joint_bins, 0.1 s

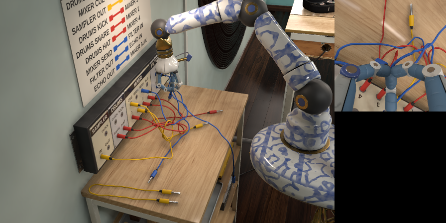R joints 36 48 49 75 -34 79 -86, 573 -79 152, -12 0 -99, -15 99 2, 0, tips 0 -7 134, 7 6 134, -4 4 133. Torso joints 582. Base. Camera 90 1079 896, 33 -76 -56, -93 -37 -5

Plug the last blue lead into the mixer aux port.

128 128 128 128 128 128 128 0 128 128 128 128 128 128 128 128 128 128 128 128 128
